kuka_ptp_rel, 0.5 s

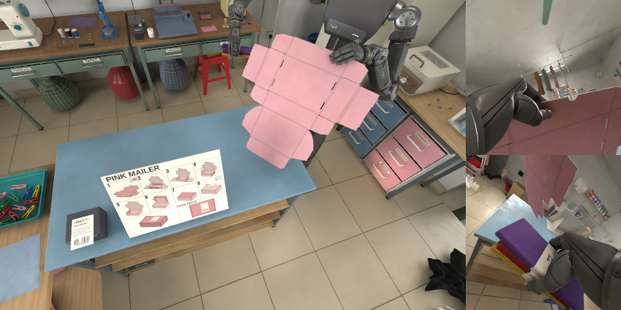R joints 64 97 -86 102 127 -34 -55, 427 -443 1061, 11 8 -99, 81 57 13, 51, tips 13 4 104, 18 68 106, 4 68 105, -10 68 102, -23 70 92. L joints 21 22 -19 135 22 -43 37, 505 51 1290, 61 -67 -42, -57 0 -82, 0, tips 13 -32 104, 17 -42 105, 4 -40 106, -10 -39 103, -23 -40 91. Torso joints 867. Base. Camera 1372 180 1777, -46 -28 -84, -59 80 6

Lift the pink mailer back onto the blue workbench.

R: PTP_REL {A1 0.01, A2 -0.02, A3 -0.03, A4 -0.06, A5 0.07, A6 -0.02, A7 -0.08}
R: GRIP(36.1)
L: SET_middle({middle_x -0.7, middle_y 2.0, middle_z -2.0})
SET_base({forward 16.0, left 14.2, turn_left -2.82})
